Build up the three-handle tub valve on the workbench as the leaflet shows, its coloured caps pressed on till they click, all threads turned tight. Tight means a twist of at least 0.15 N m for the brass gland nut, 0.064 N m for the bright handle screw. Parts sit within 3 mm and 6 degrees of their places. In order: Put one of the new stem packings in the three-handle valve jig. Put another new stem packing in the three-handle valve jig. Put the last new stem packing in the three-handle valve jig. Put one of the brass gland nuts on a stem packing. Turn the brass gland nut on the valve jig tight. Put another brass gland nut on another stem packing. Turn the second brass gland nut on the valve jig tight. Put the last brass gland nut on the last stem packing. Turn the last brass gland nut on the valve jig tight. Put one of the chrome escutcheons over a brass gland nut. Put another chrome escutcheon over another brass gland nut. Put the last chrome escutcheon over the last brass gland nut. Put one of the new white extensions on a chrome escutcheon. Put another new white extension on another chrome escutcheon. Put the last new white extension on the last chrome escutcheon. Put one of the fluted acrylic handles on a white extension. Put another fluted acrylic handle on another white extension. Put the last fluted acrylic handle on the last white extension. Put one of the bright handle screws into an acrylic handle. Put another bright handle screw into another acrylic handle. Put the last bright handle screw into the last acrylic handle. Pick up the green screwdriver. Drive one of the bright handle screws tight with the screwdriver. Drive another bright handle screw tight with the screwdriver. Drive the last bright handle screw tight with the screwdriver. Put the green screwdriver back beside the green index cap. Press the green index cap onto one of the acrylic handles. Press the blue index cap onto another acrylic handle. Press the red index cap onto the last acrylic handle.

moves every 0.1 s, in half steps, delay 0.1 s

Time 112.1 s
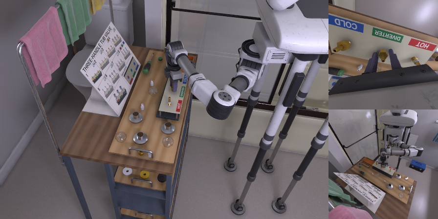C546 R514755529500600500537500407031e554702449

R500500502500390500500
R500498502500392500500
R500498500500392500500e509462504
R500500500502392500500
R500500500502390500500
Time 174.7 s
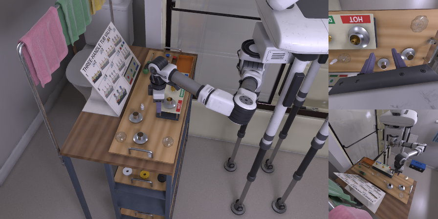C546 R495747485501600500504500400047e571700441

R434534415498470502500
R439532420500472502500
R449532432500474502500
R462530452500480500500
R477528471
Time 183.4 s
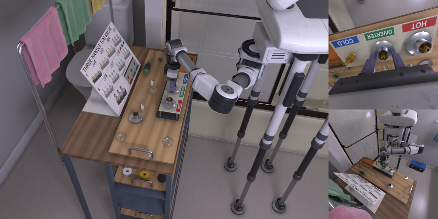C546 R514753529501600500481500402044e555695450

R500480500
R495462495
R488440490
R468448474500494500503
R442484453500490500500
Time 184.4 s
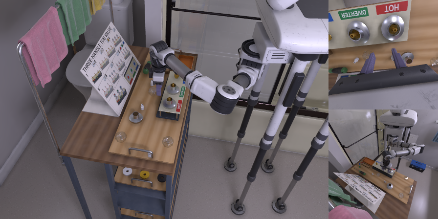C546 R494747513501600500493500400047e556695449

R413532431500486500500
R419532434500486500500
R424532439498486502500
R442532453498490502500
R464530473
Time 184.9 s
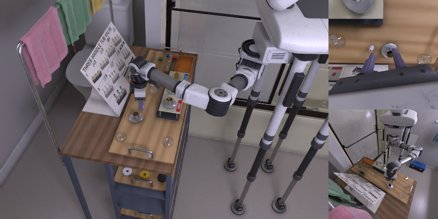C546 R474754496501600500505500400047e551701451

R484524489500498502500
hold
hold
hold
hold
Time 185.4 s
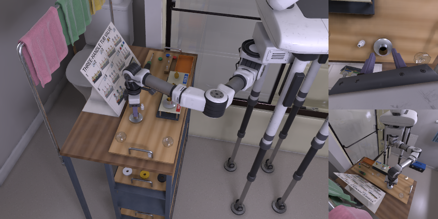C546 R469759493500600500507500400047e549703452

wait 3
R500502500500504500500
R500504500500510500500
R500510500500520500500
R498512500500526500500
R498514500500530500500
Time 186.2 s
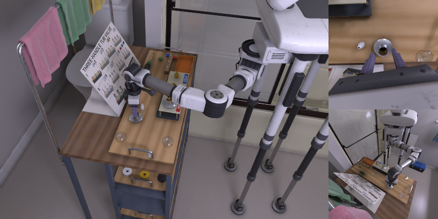C546 R469760493500600499498499400047e549704452

R498516502500530500500
R500522502500520500500
R500526500
R500520500
R500510500
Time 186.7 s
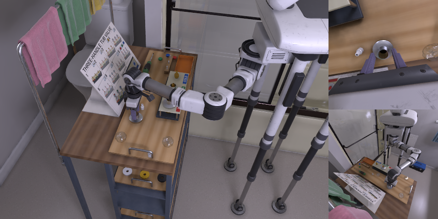C546 R469765493500600499481499402047e548707452

hold
hold
R500502500500500500494
hold
R500500500
R500498500500500500494
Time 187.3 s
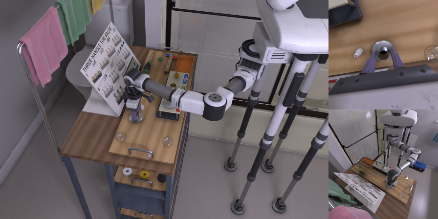C546 R469766493500600499481499402041e548707452

hold
R500500500500500500494
hold
R500500500500500500494
hold
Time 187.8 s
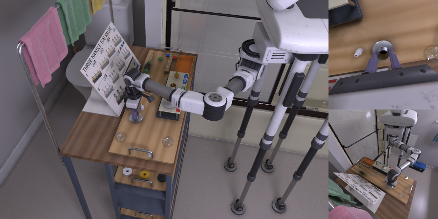C546 R469766493500600500481499402031e548707452

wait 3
R500490500
R504476503
R514454515
R527440531
R543440553
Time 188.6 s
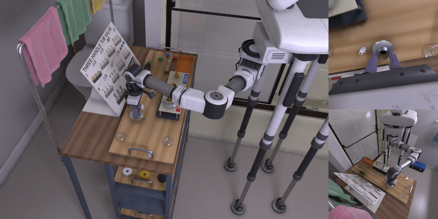C546 R470760495500600500481499402031e549705452

R554450569
R561458576
R565460579
R565462579
R564462581
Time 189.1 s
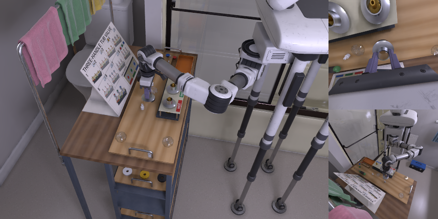C546 R485748512500600499481499402031e551697452

R564462581
R564462581
R565466579e488464522
R566470581
R568478584
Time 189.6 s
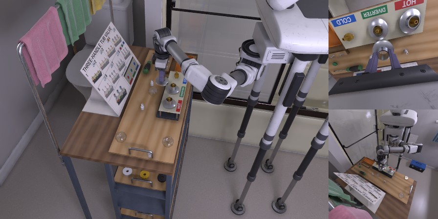C546 R501739533500600499481499402031e549689456

R568486584
R563492577
R555498567
R538508548
R520514526
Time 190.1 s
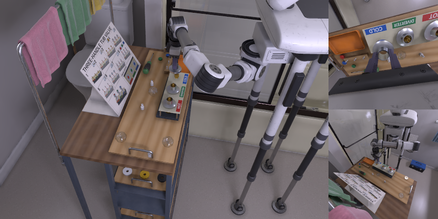C546 R517737552500600499481499402031e543683465

R506512509
hold
hold
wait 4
R500506500
R500514500
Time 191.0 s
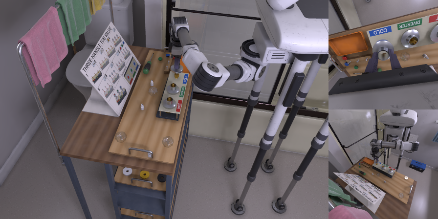C546 R519739554500600500481500402031e541683467

R500520500
R500522500
R500526500
R500532500
R500536500
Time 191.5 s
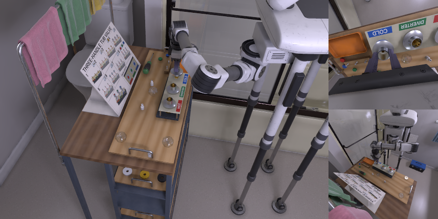C546 R519744554500600500481500402031e540685466

R500538500e496510499
R500532500e496508499
R500524500e498504498
R500512500
hold
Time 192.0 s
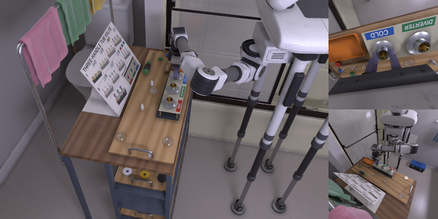C546 R519752554500600500481500402031e539687466

R500500500
hold
hold
R500500500500500500513
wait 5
R500494500
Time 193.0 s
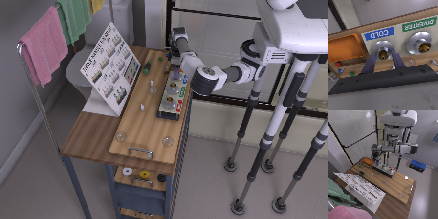C546 R519752554500600500481500402044e539687466

R500482500
R494464499500500500494
R484444499
R461456501
R431498502500500500493
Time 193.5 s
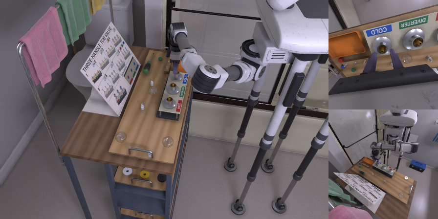C546 R516744553500600500481500402038e540685466

R408538501
R398552504
R402550502
R412550502
R433546500
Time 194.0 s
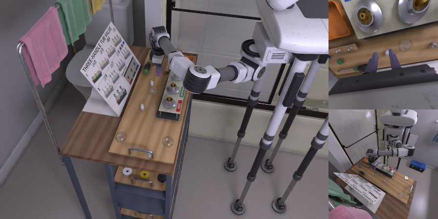C546 R494753554501600500481500402030e532691472

R459538501
R482524501
R496512501
hold
R500500500
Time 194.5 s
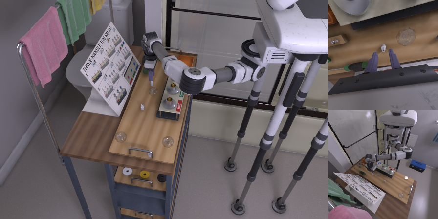C546 R486759554500600500481500402030e529696475

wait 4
R500510500
R500522498
R500538498
R500546498
R500542500
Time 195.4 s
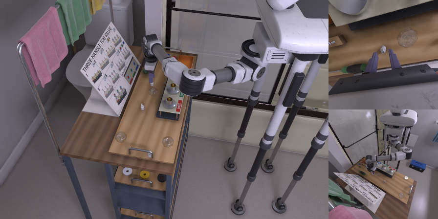C546 R486763554500600500481500402030e528698475

R500530500
R500516502
R500508500
R500504500
hold
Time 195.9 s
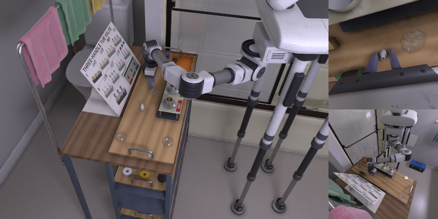C546 R486770554500600500481500402030e528701475

hold
R500500500500500500494
hold
hold
R500500500500500500494
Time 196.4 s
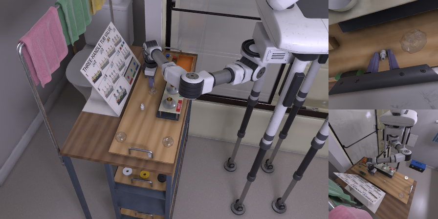C546 R486770554500600500481500402024e528701475

hold
R500500500500500500494
hold
R500500500500500500494
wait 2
R500486500
R504472499
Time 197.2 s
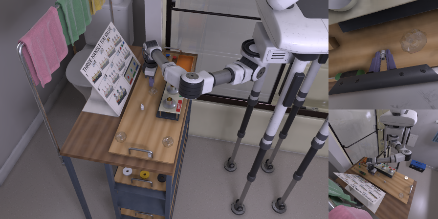C546 R486770554500600500481500402016e528701475

R520450500
R543436500
R563428499
R578426498
R584426499500500498500
